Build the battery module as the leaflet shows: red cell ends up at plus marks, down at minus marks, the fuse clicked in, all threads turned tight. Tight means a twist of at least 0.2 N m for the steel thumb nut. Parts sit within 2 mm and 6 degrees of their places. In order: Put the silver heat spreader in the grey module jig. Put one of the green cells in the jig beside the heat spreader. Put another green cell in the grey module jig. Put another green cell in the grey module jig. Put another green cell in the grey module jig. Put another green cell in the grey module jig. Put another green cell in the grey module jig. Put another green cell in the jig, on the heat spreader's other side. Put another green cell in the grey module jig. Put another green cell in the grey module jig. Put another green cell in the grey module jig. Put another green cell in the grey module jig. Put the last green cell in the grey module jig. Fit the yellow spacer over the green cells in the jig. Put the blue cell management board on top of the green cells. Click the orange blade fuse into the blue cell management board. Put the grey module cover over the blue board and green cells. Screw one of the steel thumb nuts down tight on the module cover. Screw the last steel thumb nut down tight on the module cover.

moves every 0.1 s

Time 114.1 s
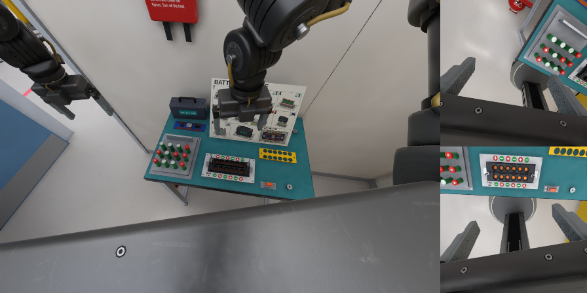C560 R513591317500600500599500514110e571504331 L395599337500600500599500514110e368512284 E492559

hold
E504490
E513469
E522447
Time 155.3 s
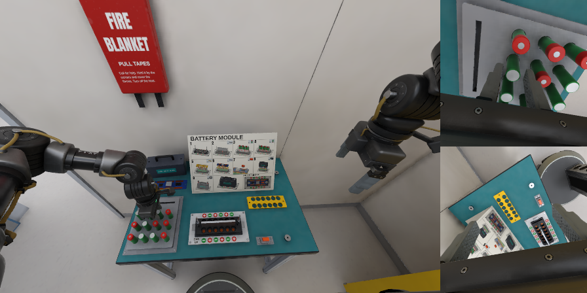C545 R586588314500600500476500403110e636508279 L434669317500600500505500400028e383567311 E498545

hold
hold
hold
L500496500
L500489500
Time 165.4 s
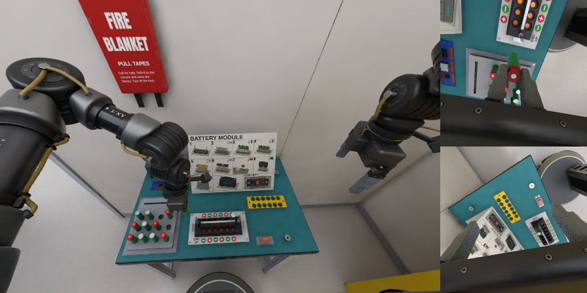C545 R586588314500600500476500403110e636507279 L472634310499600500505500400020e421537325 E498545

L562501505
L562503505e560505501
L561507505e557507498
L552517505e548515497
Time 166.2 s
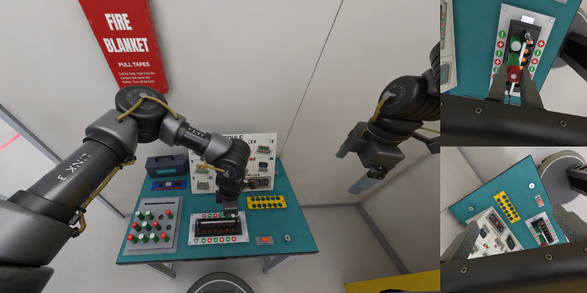C545 R586589314500600500476500403110e636508279 L508652313499600500505500400020e456552325 E498545

L498536500
L499521500
L499509500
hold
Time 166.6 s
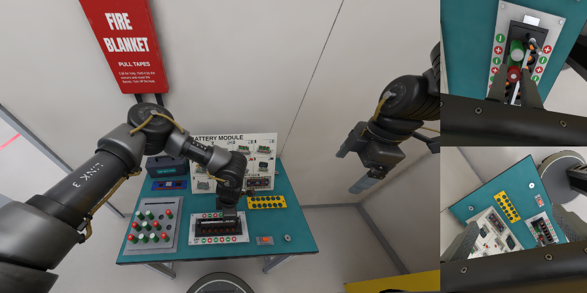C545 R586589314500600500476500403110e636508279 L507662313500600500505500400020e457560325 E498545

L499500500
hold
hold
hold
L500501500
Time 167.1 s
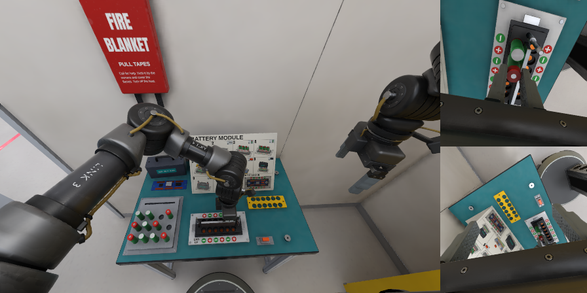C545 R586589314500600500476500403110e636508279 L507662313500600500505500400020e457561325 E498545

L500503499
L500504499
L500505500
L500505500
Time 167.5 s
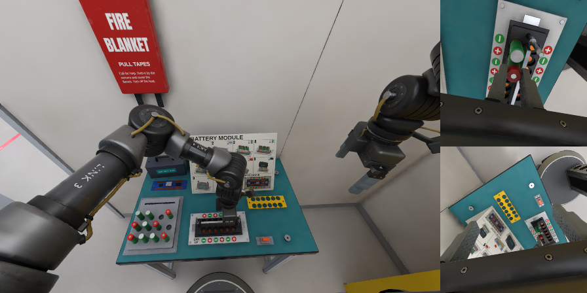C545 R586589314500600500476500403110e636508279 L507663313500600500505500400020e457562325 E498545

L500505500
L499505500
L499505500
L499504500
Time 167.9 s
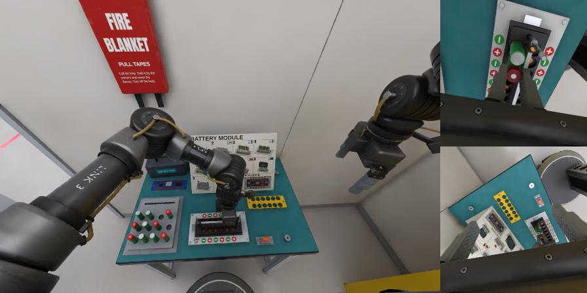C545 R586589314500600500476500403110e636508279 L507666313500600500505500400020e457564324 E498545

hold
hold
L500501500500500500510
L500501500500500500505
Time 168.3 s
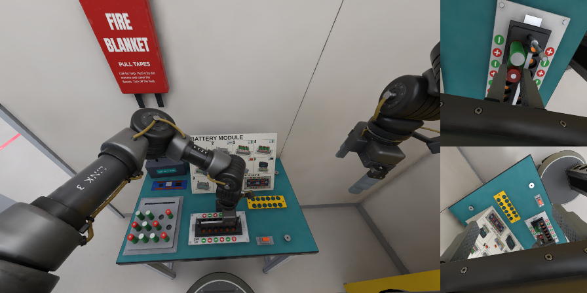C545 R586589314500600500476500403110e636508280 L507666313500600500505500400028e457564324 E498545

hold
hold
L500495500
L500488500
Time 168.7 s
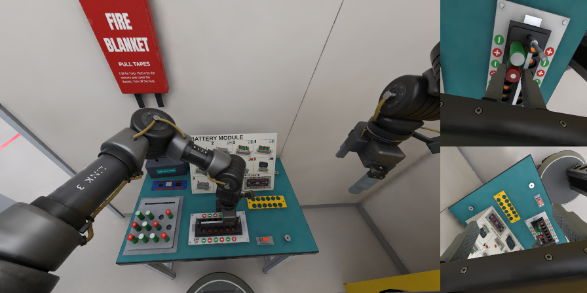C545 R586589314500600500476500403110e636508279 L507665313500600500505500400025e457564324 E498545

L499477500
L498464499e496470503
L487461496500500500507
L468471492
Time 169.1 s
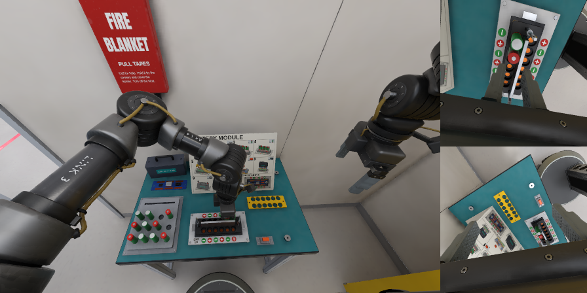C545 R586589314499600500476500403110e636508279 L504652312500600500505500400025e454554325 E498545

L452485488
L444494487
L443498487e451495503
L443499487e452495500
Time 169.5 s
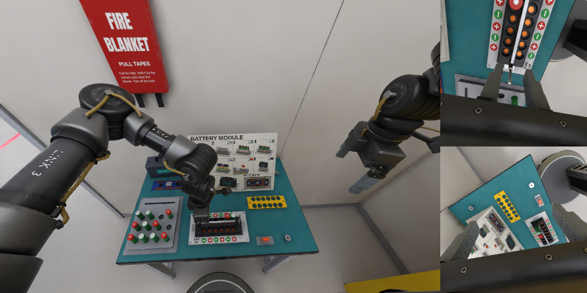C545 R586589314500600500476500403110e637508279 L483650307500600500505500400032e437550327 E498545

L445499486e450495498
L445499485
L445499486
L444499487
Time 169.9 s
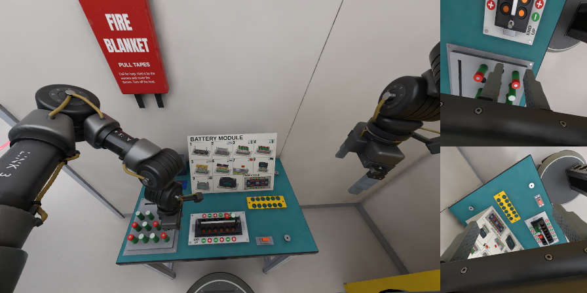C545 R586589314499600500476500403110e636508280 L460649302500600500505500400032e416550325 E498545

L444500487
L444502486
Re500500499 L451510487e446509477
L461522490
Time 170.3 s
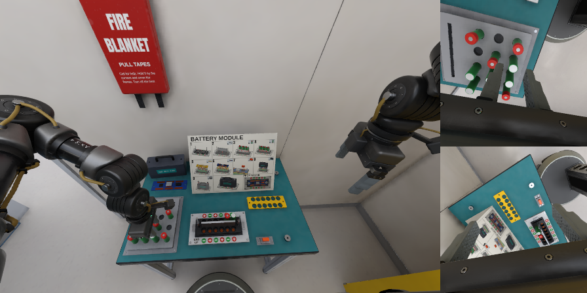C545 R586589314499600500476500403110e637508280 L440652297500600500505500400032e393551317 E498545

L475528494
L487526497
L496517500
L500508500
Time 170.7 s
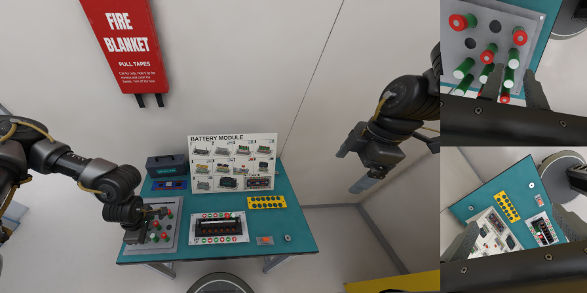C545 R586589314500600500476500403110e636508279 L435660295500600500505500400032e385560312 E498545

hold
hold
hold
L500508500e499512497
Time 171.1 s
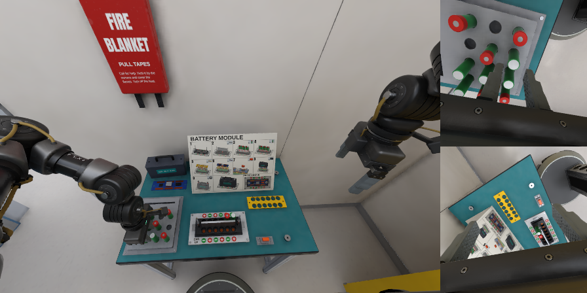C545 R586589314500600500476500403110e636508279 L435661295500600500505500400032e385561313 E498545

L501516500e495524494
L501521499e496526494
L500519500
L500513500
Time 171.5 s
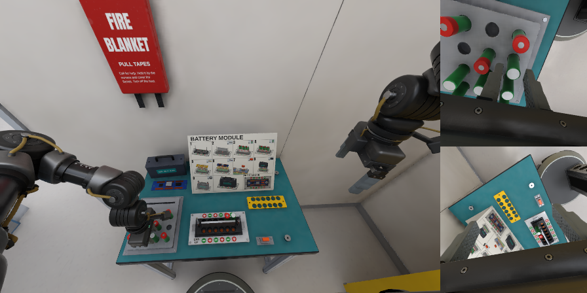C545 R586589314500600500476500403110e636508279 L435668295500600500505500400032e384569311 E498545

hold
hold
hold
L500500500500500500478
hold
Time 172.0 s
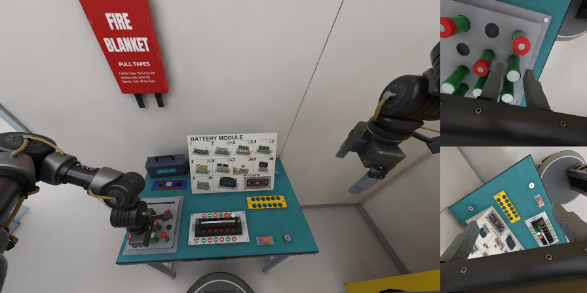C545 R586589314500600500476500403110e636508279 L435669295500600500505500400032e383570310 E498545

hold
hold
hold
hold
L500496499
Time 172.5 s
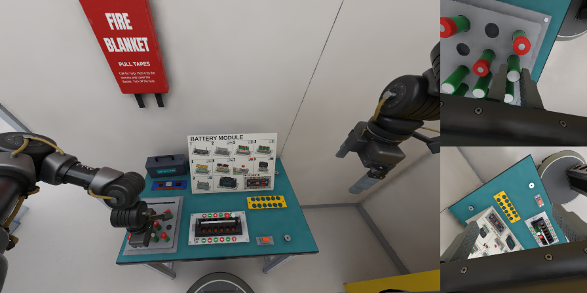C545 R586589314500600500476500403110e636508279 L435669295500600500505500400020e384571311 E498545

L500488499
L500476500
L500464500
L501461500
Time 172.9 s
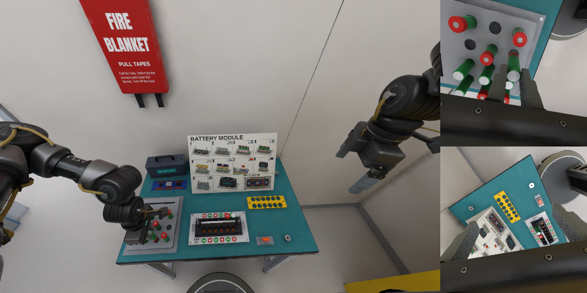C545 R586589314500600500476500403110e636508279 L436658295500600500505500400020e384564311 E498545

L501468500
L500476500
L500478500
L503479500e513459507
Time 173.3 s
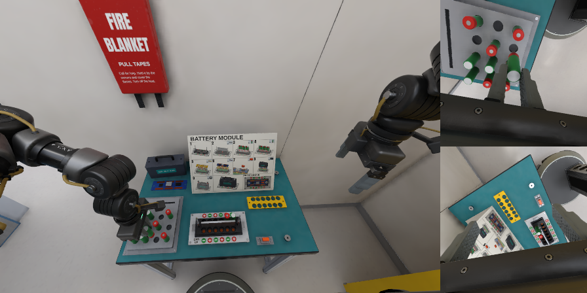C545 R586589314500600500476500403110e636508279 L436648295500600500505500400020e384554312 E498545

L506478500e538426514
L517473505e571403515
L528469509e579412507
L542477512e563452506
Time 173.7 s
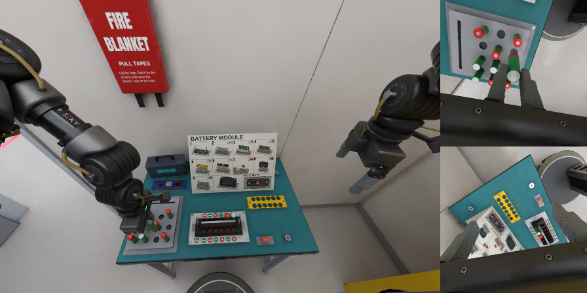C545 R586589314500600500476500403110e636507279 L443638297499600500505500400020e406523317 E498545

L551488513e543493509
L555497515e533516514
L555499516e538515512
L556499516e544506508
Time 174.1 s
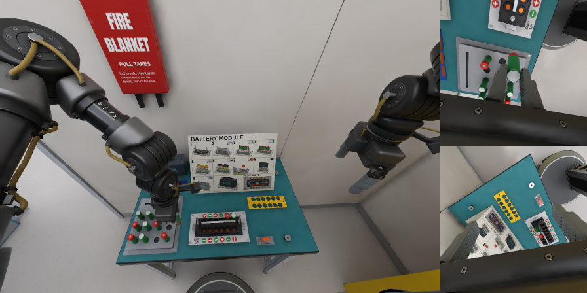C545 R586589314500600500476500403110e637508279 L466636303500600500505500400020e424523321 E498545

L558499515e550501503
L559498514e547502501
L557498514e545502499
L553504514e542507499
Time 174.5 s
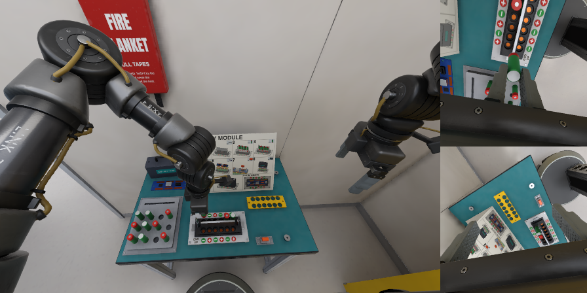C545 R586589314499600500476500403110e636508280 L487636309499600500505500400020e442524322 E498545

L548512513e543513498
L536526510e531530503
L522538506e514547509
L510547503e502559511
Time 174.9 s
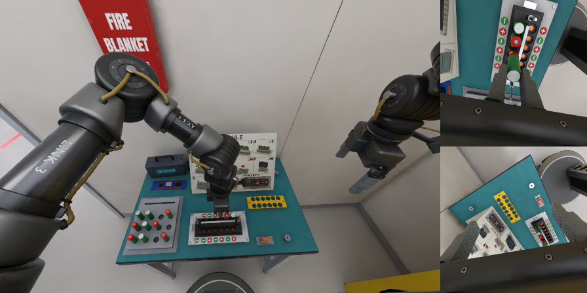C545 R586589314500600500476500403110e636508279 L501647313500600499505499400020e454535323 E498545

L502548501e495562509
L498540500e494551506
L497527499e496533502
L499514500e499516501
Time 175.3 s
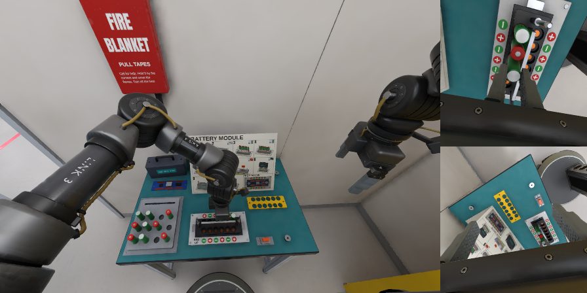C545 R586589314500600500476500403110e637508279 L501661313500600500505500400020e454555325 E498545

hold
hold
hold
hold
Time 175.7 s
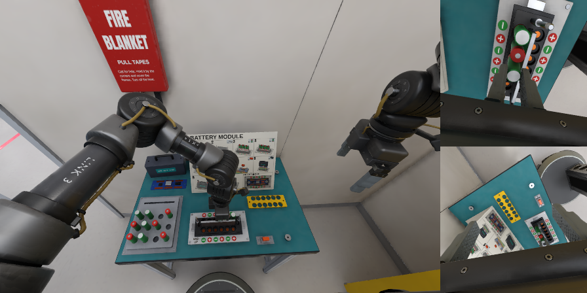C545 R586587314500600500476500403110e636507279 L501660313500600500505500400020e453555326 E498545

hold
hold
L500501499
L499503498
L499505499
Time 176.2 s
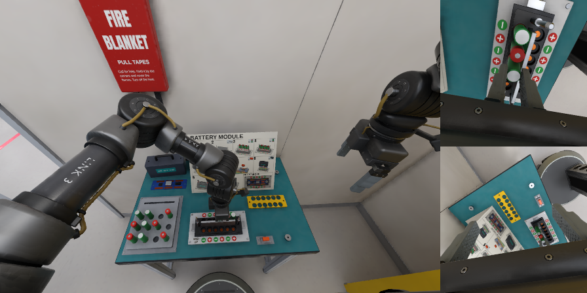C545 R586587314500600500476500403110e636507279 L501661313500600500505500400020e453555326 E498545

L499505500
L500505500
L499506499
L500506499
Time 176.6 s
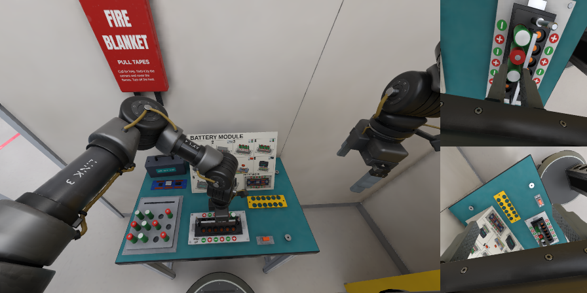C545 R586587314500600500476500403110e636507279 L501663313500600500505500400020e454557326 E498545

L499505499
hold
L499501500
hold
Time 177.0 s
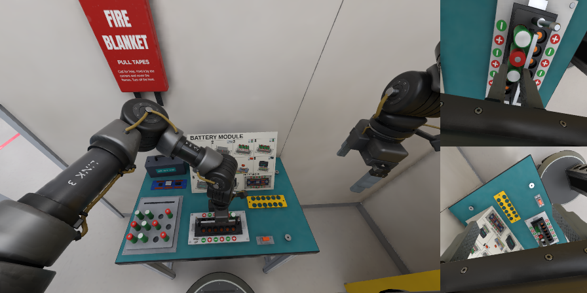C545 R586587314500600500476500403110e636507279 L501664313500600500505500400020e453558326 E498545

hold
L499501499500500500510
L499501499500500500505
hold
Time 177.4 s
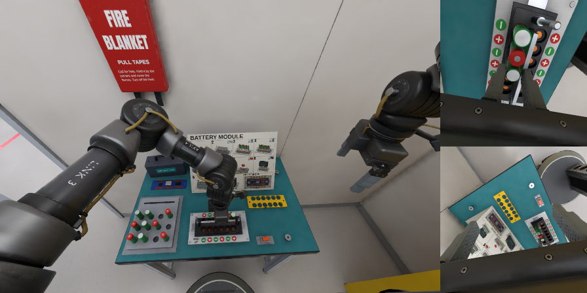C545 R586587314500600500476500403110e636507279 L501665313500600500505500400025e453558326 E498545

hold
L501496500
L501488500
L499476500
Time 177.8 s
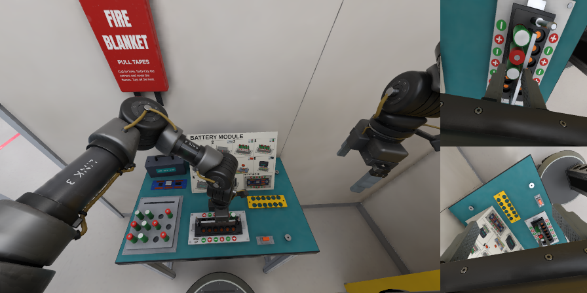C545 R586587314500600500476500403110e636507279 L501662313500600500505500400025e453557326 E498545

L495462501
L484459502500500500507e483464501
L465471504
L448486505
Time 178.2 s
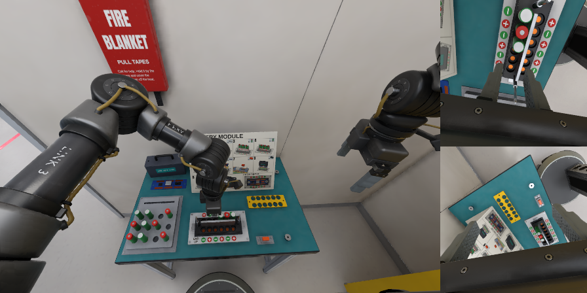C545 R586587314499600500476500403110e636507279 L492648314500600500505500400032e445545327 E498545

L439495506
L437498506e440493498
L439499506e442493494
L441499506e442495490
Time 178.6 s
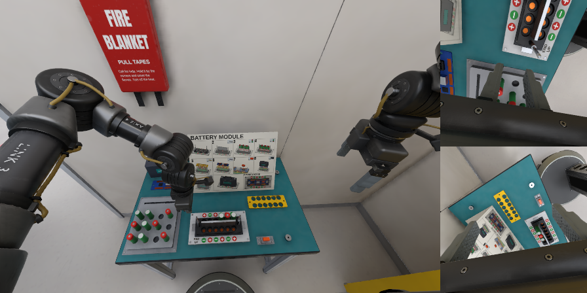C545 R586587314500600500476500403110e636507279 L468648316501600500505500400032e422542326 E498545

L440500506e440496486
L445506505e442508484
L454520504e449526485
L467529503e465532489
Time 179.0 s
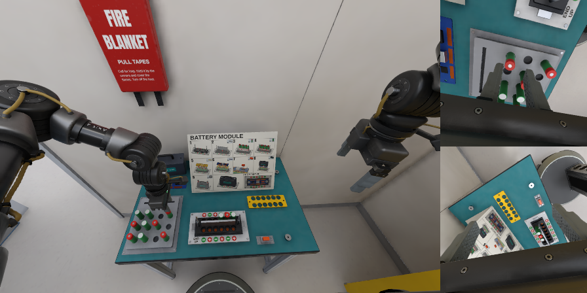C545 R586587314500600500476500403110e636507279 L448652318501600500505500400032e399545320 E498545

L483528502e487525496
L495519501
L501509500
hold
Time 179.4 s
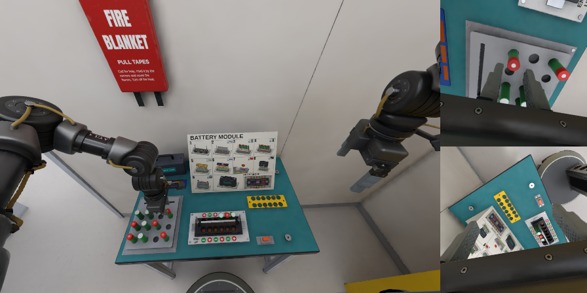C545 R586587314500600500476500403110e636507279 L445659318500600500505500400032e395553319 E498545

L500500499
hold
hold
hold
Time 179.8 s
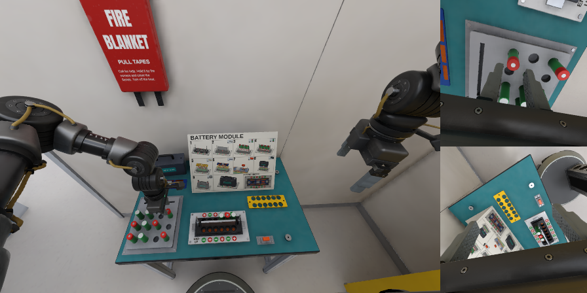C545 R586587314500600500476500403110e636507279 L445659318500600500505500400032e396553319 E498545

L501507500
L500515500
L499521500e498521499
L499520501e497525497
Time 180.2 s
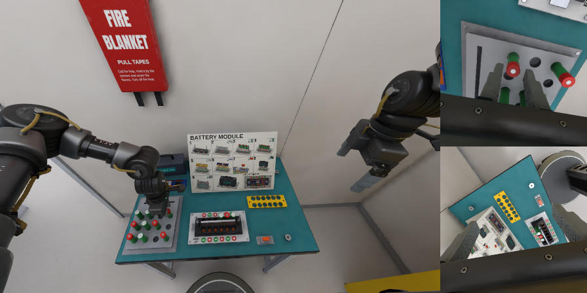C545 R586587314500600500476500403110e636507279 L444665318500600500505500400032e395558319 E498545

L499513500e496518497
Le498509498
hold
hold
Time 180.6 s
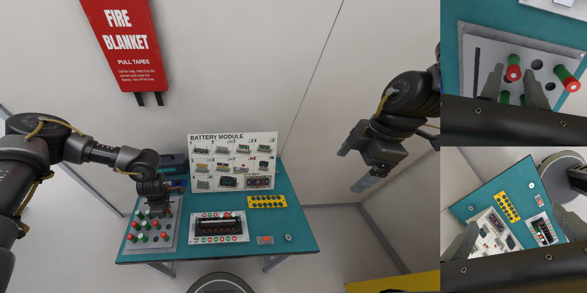C545 R586587314500600500476500403110e636507279 L444667318500600500505500400032e394562318 E498545

hold
L500500500500499500478
hold
L500500500500500500500
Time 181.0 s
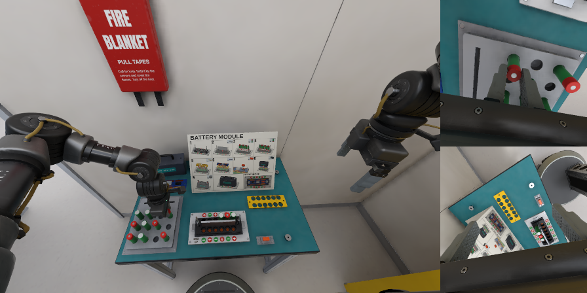C545 R586587314500600500476500403110e636507279 L445667318500600500506500400020e394562318 E498545

hold
hold
hold
L500495500
L500488500
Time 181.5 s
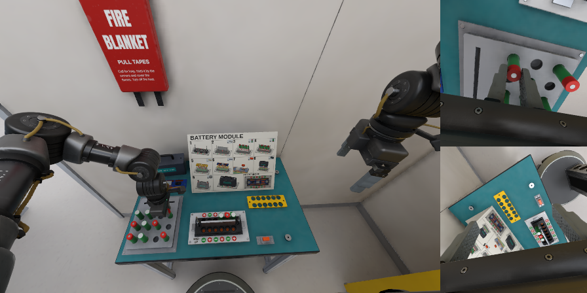C545 R586587314500600500476500403110e636507279 L445666318500600500505500400020e394562318 E498545

L504477499
L511468498
L525467497
Re501500500 L543474495e541481516
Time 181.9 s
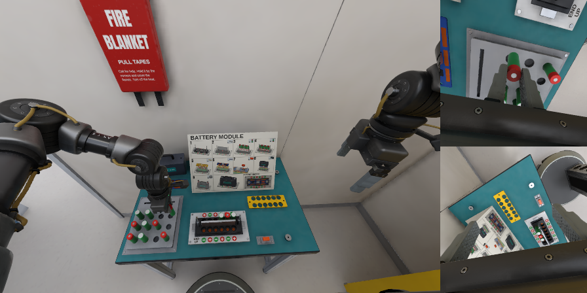C545 R586587314500600500476500403110e636507279 L451655318500600500505500400020e397555320 E498545

L555481494e556486519
L559484494
L559485494
L558485493
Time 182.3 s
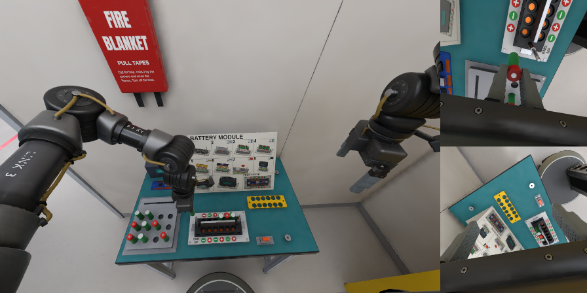C545 R586588314500600500476500403110e636507279 L474649315500600500505500400020e419551326 E498545

L556487493
L555493493e557495501
L544509495
L526529497
